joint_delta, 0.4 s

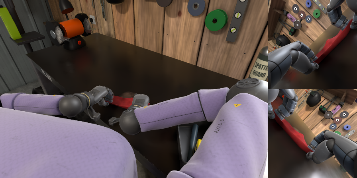R joints 105 33 -121 126 11 -85 110, 535 -135 924, 50 -6 -86, 87 6 50, 1, tips 17 24 105, 26 40 106, 7 40 106. L joints 73 24 -85 113 2 -77 75, 555 16 923, 51 -7 -86, -82 27 -50, 0, tips 17 -25 105, 26 -39 106, 7 -39 106. Torso joints 289. Camera 59 -247 1382, 77 22 -59, 25 -97 -4

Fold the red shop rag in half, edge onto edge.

R529510518493600550471523t500495500i500520500m500520500 L531496516490611489473524t499507500i500478500m500480500 T499
